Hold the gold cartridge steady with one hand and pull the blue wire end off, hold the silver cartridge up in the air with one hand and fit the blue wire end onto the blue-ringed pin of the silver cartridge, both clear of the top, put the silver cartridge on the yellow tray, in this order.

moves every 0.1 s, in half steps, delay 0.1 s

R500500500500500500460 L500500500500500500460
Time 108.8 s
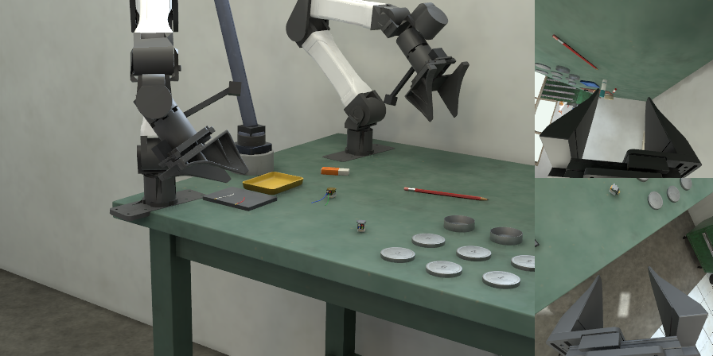C516 R488600616558581488540459418075 L599599733548567443579496561075

R519492500485490490460 L490500467502514497460
R546482499459476476460 L473502416507538493471
R580474509435462461473 L445508374512560493500
R606466521418450450500 L420512351513574494500
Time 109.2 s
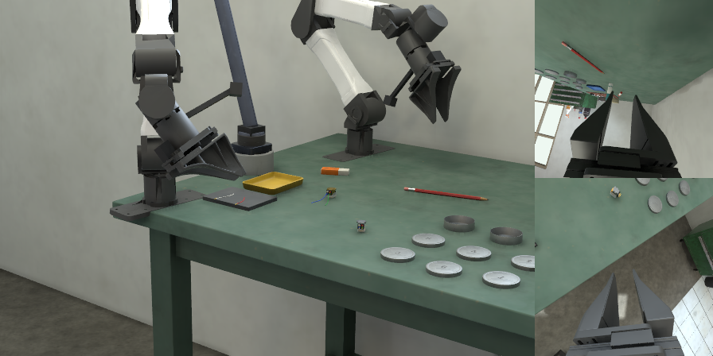C516 R491600618561578486543453423017 L595600727541569441585495553032

R617464533414444445500 L397520353514578497500
R615462539416444446500 L385528369516576501500
R608462546419446448500 L373534383517572504500
R602462552421450449500 L363536395517572504500
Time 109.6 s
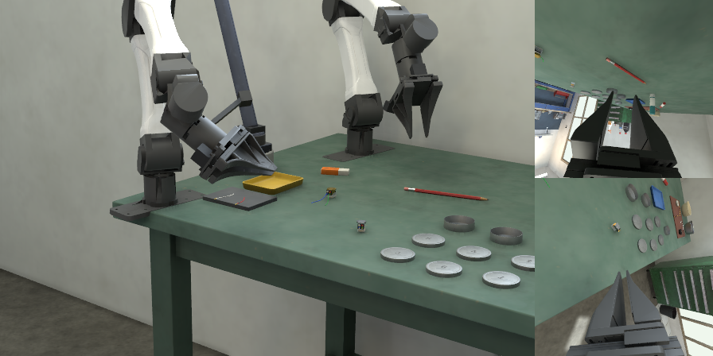C516 R506600627580558483546423455009 L579605706515576437599493515032

R599466557423452453500 L353538410518570505500
R594474561425452454500 L347540428518568505500
R588484566432452458500 L347540442520564506500
R580498575443454463500 L351538454518558505500
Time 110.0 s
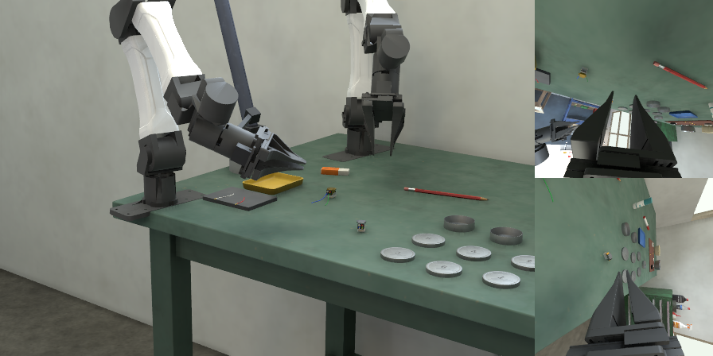C516 R519601638592538492537408491009 L557611693492583444598496479032

R564514577458458473500 L368534465517550504500
R549530575476462485500 L389530473513540501500
R534530555487474494500 L420524484510528499500
R520518532
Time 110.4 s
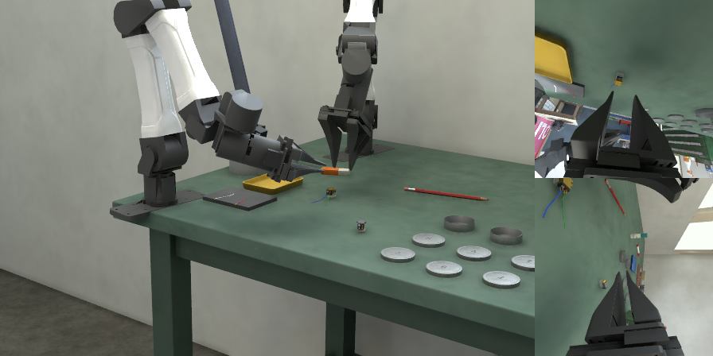C516 R528606651595530509529405511009 L537616686477586454589500455032

R510504514493492496500 L479508499504508500500
R506498502
hold
hold
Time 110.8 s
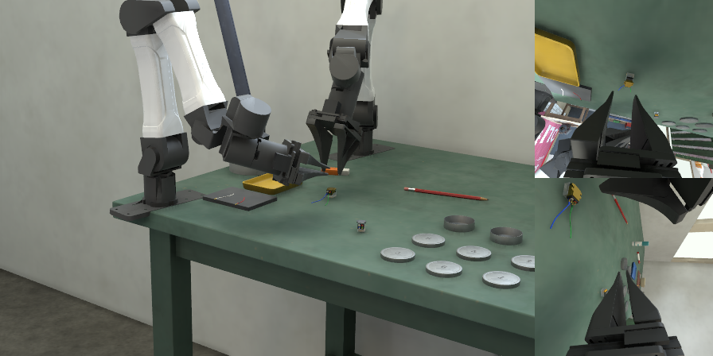C516 R530607654595529513528405514009 L533617685476587456587500451032

L500504500500502500500
L500522478492498497500
L498544458484494495500
L500558460487494494500
L502556468491494496500
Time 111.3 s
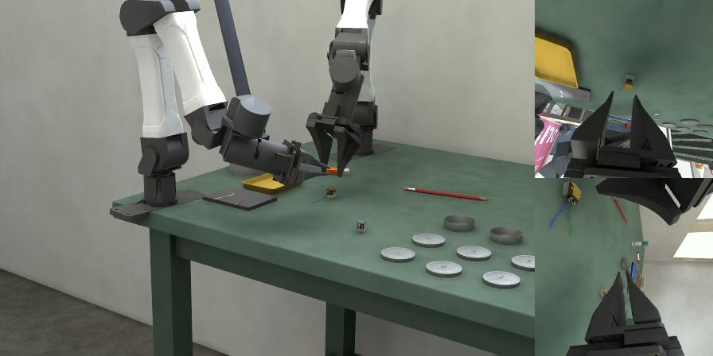C516 R530607654595529513527405514009 L533620684476587457587500451032

L499536476492494497500
hold
L499506487
hold
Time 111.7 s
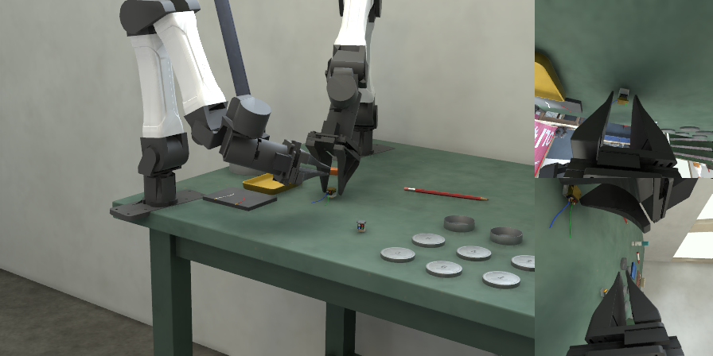C516 R530607654595529513527405514009 L533627682479587455588497453032

L500500493497498501500
hold
L499502497500498500480
hold
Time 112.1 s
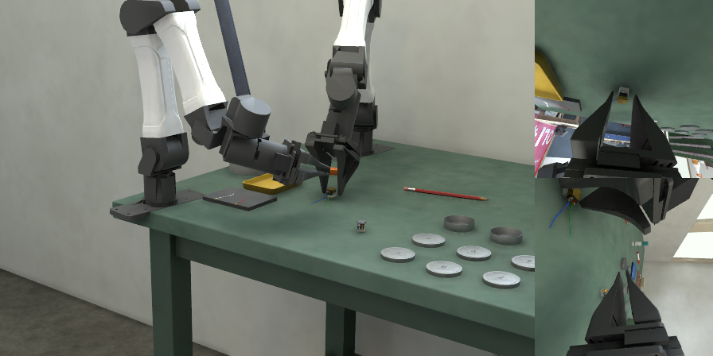C516 R530607654595529513527405514009 L533627681479586453588496453032

hold
L502500497500498500494
hold
L501500498500498500494
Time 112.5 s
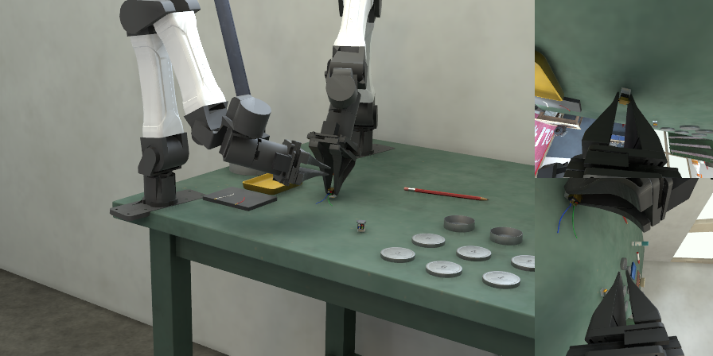C516 R530607654595529513527405514009 L533627681479586453588496453016

L497496498499500502500
L479476499501498517500
L462452499503498533500
L460436496501492550500
R507494500495502497500 L469432492499488564500
R532480506489510488500 L490438494499482571500
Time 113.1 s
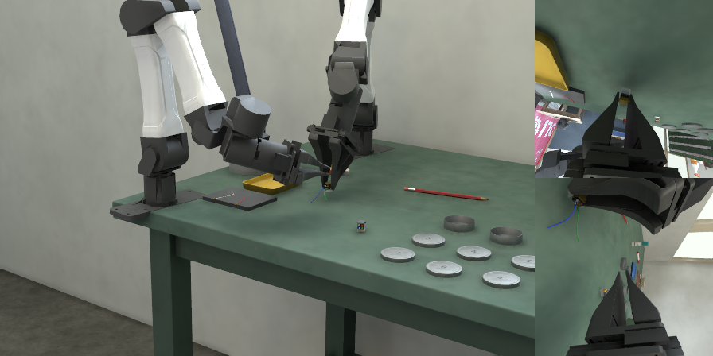C516 R530607654595529513527405514009 L531623679472583451589503455016

R557462515484520478500 L501442491499480575500
R564460537483518475500 L509440487496478576500
R563462550486512474500 L514436483492480578500
R548470559491502480500 L519434481491482577500
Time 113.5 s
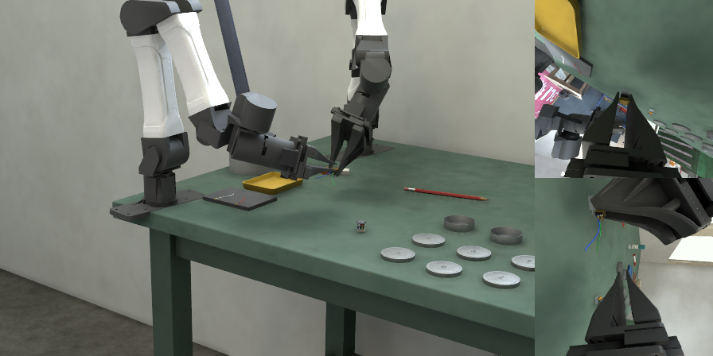C516 R535606659596526511523404518009 L534616679454572447589531466016

R534478558494496487500 L525434483491484577500
R521484542497496491500 L531438485489486572500
R513488520499498494500 L538448489492486564500
L541470495496486550500
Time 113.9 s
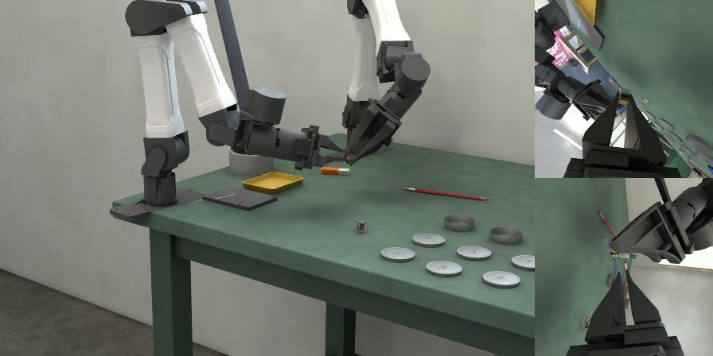C516 R540603670597519514516404522009 L540610677441553439578558476016

L541492503501488536500
L528500504502492523500
R504494498
hold
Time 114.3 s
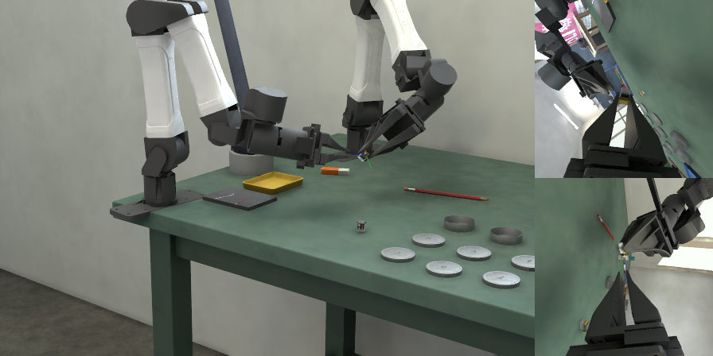C516 R541603671597519514515404523009 L548608677437541434566573482016

hold
hold
hold
R529482502500502486500
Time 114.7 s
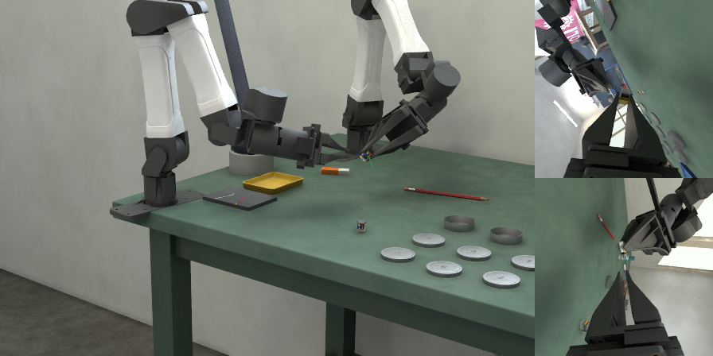C516 R541603671597519514515404523009 L548608677437540433565574482016

R551476509499504476500
R561486516501502477500
R554492516500500481500
R538490508
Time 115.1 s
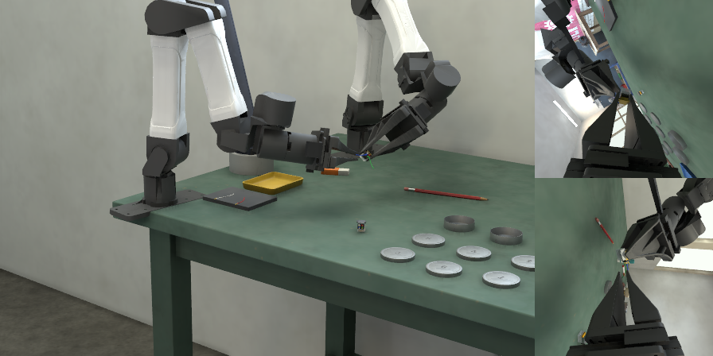C516 R546605673598516515512403522009 L548608677437540433565574482016

hold
R510488499500502493500
hold
hold
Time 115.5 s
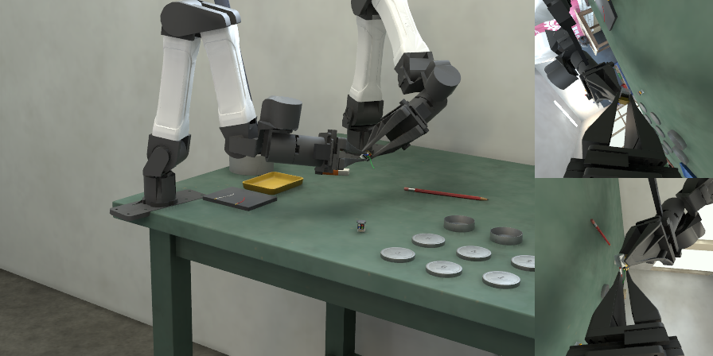C516 R549605674598513516509403523009 L548608677437540433565574482016

R504484498503502495500 L497496501501500506500
R504482498506502494500 L497496501503498507500
R506480499508502495500 L496494500505498508500
R506480499509502494500
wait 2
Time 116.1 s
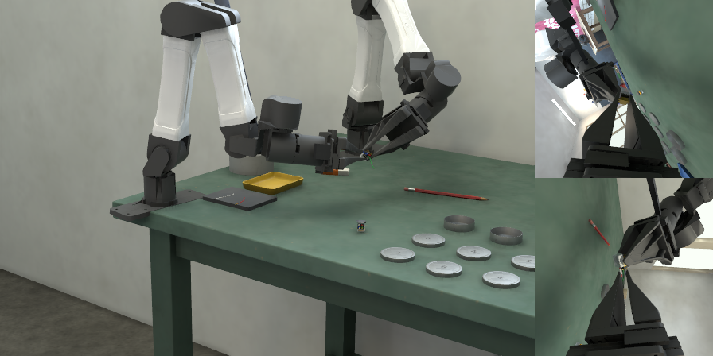C516 R550604674598512516508403521009 L548608677437540433564575484016

R503488499
hold
hold
R500498500508502503500 L496494500506498509500
R500502500515504507500 L494492501512494515500
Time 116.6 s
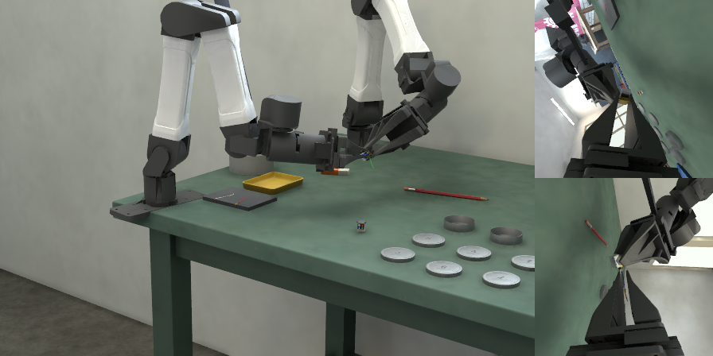C516 R550603674598510516507402519009 L548607677437540433563576485016

L494492501512494515500
hold
hold
hold
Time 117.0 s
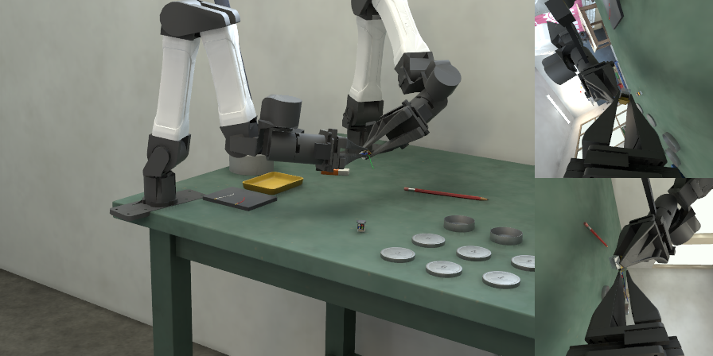C516 R550603675598511515509402515009 L548607677437540433561579490016

hold
L495498504507500507500
L495500508511498509500
hold
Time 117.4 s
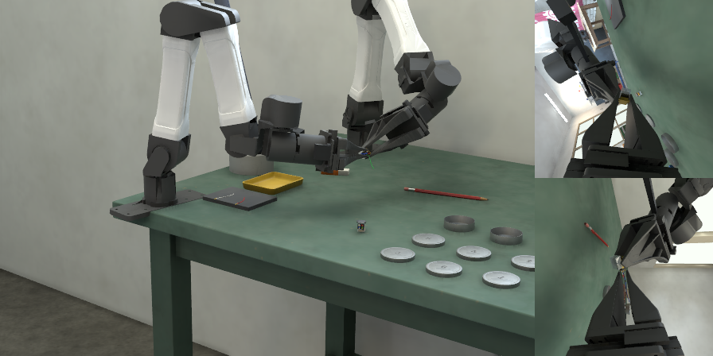C516 R550603675598512515510401514009 L548607677437540433560580491016

L494502510
hold
hold
hold
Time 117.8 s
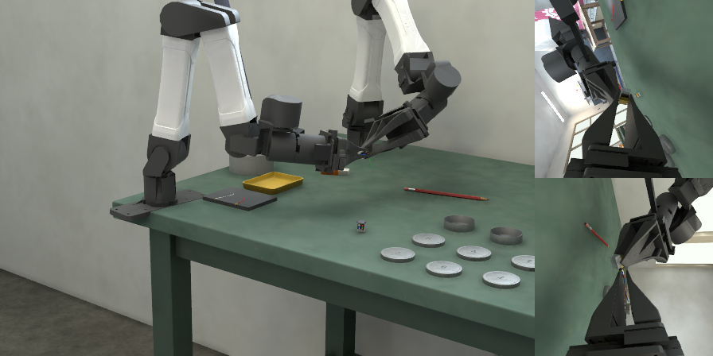C516 R550603675598512515510401514009 L547607677437540434558581494016

hold
R498502499503502502497
hold
R501500498503502502497
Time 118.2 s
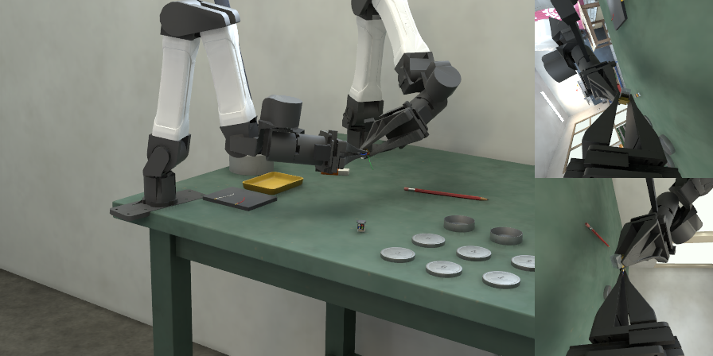C516 R550604675598512515510401514003 L547607677437540434558581494016

R501500498
hold
R501500498502500501506
hold
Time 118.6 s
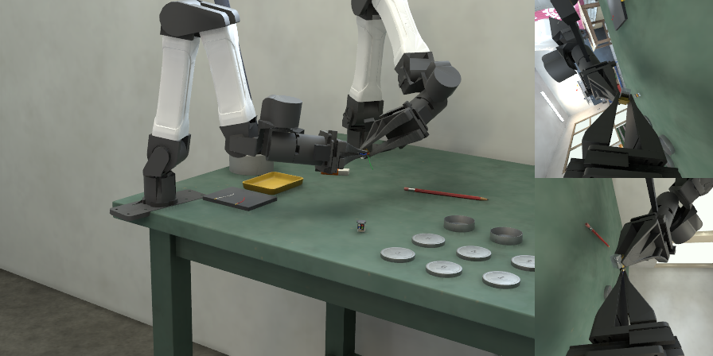C516 R550604675598512515510401513002 L547607677437540434558581494016

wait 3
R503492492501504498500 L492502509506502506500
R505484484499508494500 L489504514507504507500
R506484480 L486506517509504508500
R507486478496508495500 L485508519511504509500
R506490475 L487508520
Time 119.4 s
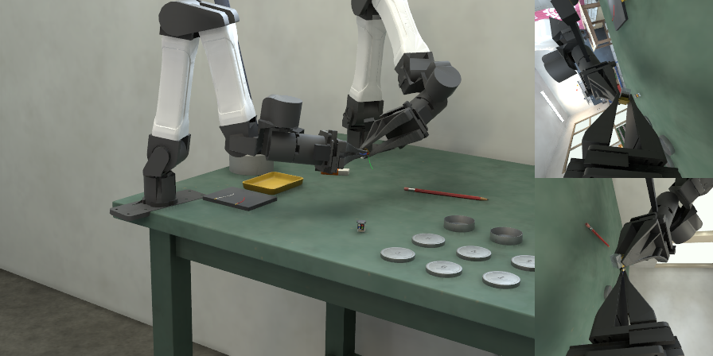C516 R550603674598512514511401513002 L547607678436540434557582494016

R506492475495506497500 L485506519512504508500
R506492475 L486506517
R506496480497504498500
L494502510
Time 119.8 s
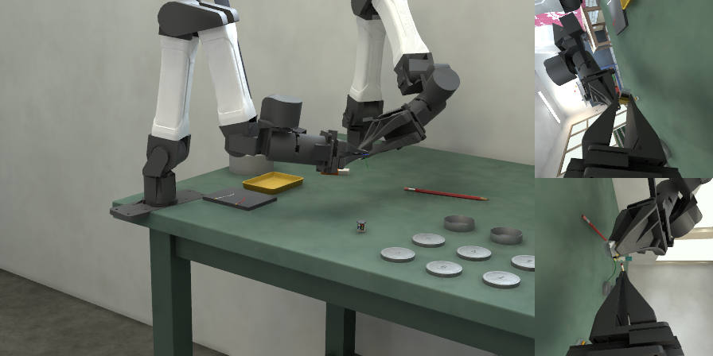C516 R550603670599512512510401514002 L546608679435541436556583496016

hold
hold
hold
R440538511503480521500 L509530513507506471500
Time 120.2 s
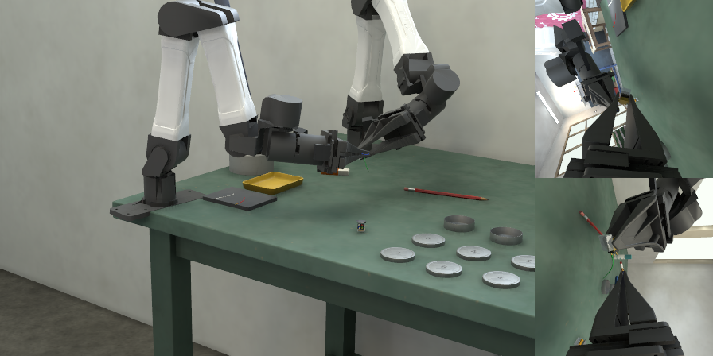C516 R550603669599512511510402514002 L546608680435541437555583497016

R383570520509462541500 L519558519508510439500
R348578511512458548500 L520572520506518409500
R342572501515462547500 L516574522505524396500
R359550478512474536500 L512564522503530395500
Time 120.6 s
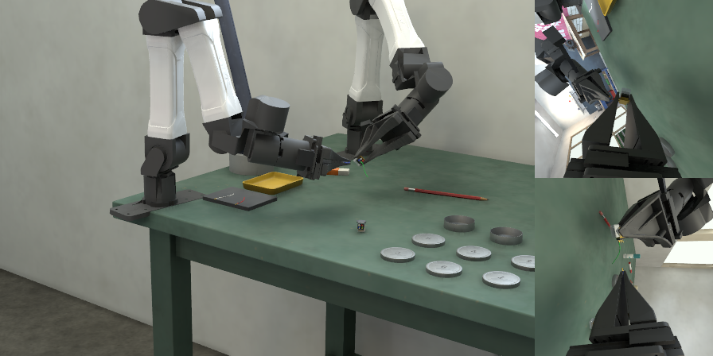C516 R538607666596523518520403514002 L545612680442555440572569493016

R383526460508486524500 L510552518502532401500
R413504444504500512500 L509542513500534407500
R437488436501508503500 L505532508500536412500
R462486452500508500500 L497524501497538420500
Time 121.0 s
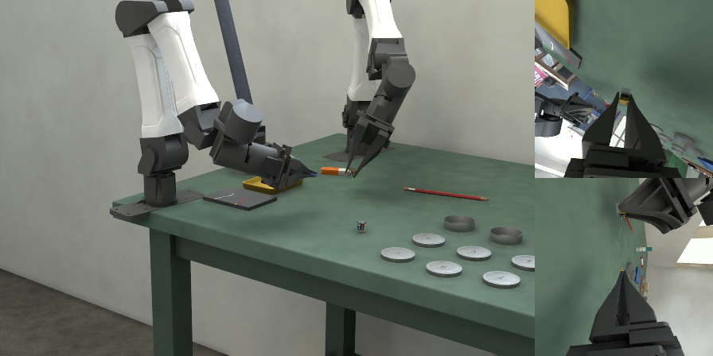C516 R523610656593532518530405513002 L542619682461575447592533478016

R477490476 L489520495496538428500
R489498498 L475516487492534445500
R494500506 L465512480488528459500
L470520483490522475500
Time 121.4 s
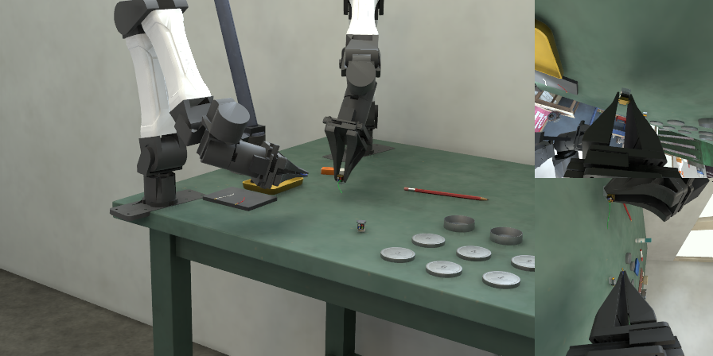C516 R520608650594532514530405513002 L537621680475584451591503460016

L480530490494514484500
L495534497498508489500
L502536504503504492500
L505526503
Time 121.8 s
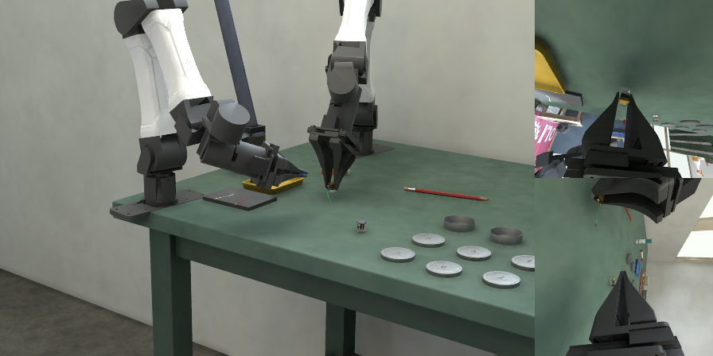C516 R519608651594532514530405512002 L533625680478585452588496453016

hold
hold
hold
L503502495497500498516
hold
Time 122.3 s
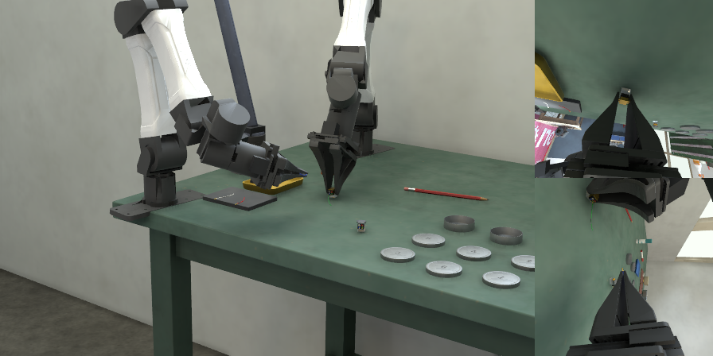C516 R519608651594532514530405512002 L533627681479586454588496452016

hold
hold
L502496497498500499500
L510482511508496498500
L520466517517492496500
